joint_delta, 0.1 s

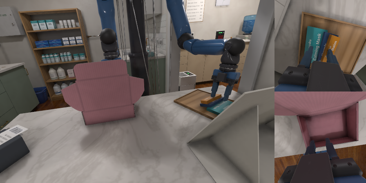R joints 1 -4 121 0 -105 -1, 440 -219 143, 21 0 -98, 0 -100 0, 35. L joints 10 22 73 10 -93 -73, 578 263 64, 6 -17 -98, -90 -44 2, 46. Torso joints 831. Base. Camera 1091 -194 378, -91 12 -41, 16 98 -8

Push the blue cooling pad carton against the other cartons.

R500501499500500500500 L500498499500505499499 B500500500
